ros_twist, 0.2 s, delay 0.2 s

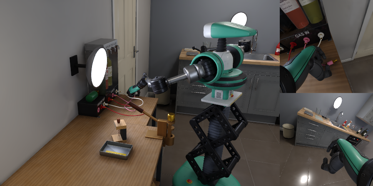R 390 -568 200, 24 -26 -94, 1 -96 27, 12, tips 17 28 106, 17 66 107, 7 43 74, -10 40 66, -21 39 59. L 623 191 14, 19 -27 -94, -82 -57 0, 12, tips 18 -27 106, 18 -66 108, 6 -43 74, -10 -40 66, -21 -39 59. Base. Camera -487 1498 720, 58 -73 -37, -78 -63 2

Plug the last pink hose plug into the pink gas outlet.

right_twist: {linear: {x: 0.000, y: 0.000, z: 0.000}, angular: {x: 0.00, y: 0.00, z: 0.00}}
right_gripper: {position: 0.012}
right_thumb: {thumb_x: 0.000, thumb_y: 0.000, thumb_z: 0.000}
right_index: {index_x: 0.000, index_y: 0.000, index_z: 0.000}
right_middle: {middle_x: 0.000, middle_y: 0.000, middle_z: 0.000}
right_ring: {ring_x: 0.000, ring_y: 0.000, ring_z: 0.000}
right_little: {little_x: 0.000, little_y: 0.000, little_z: 0.000}
left_twist: {linear: {x: 0.002, y: -0.004, z: -0.018}, angular: {x: 0.00, y: 0.00, z: 0.00}}
left_gripper: {position: 0.013}
left_thumb: {thumb_x: 0.000, thumb_y: 0.000, thumb_z: 0.000}
left_index: {index_x: 0.000, index_y: 0.000, index_z: 0.000}
left_middle: {middle_x: 0.000, middle_y: 0.000, middle_z: 0.000}
left_ring: {ring_x: 0.000, ring_y: 0.000, ring_z: 0.000}
left_little: {little_x: 0.000, little_y: 0.000, little_z: 0.000}
cmd_vel: {linear: {x: 0.000, y: 0.000}, angular: {z: 0.00}}
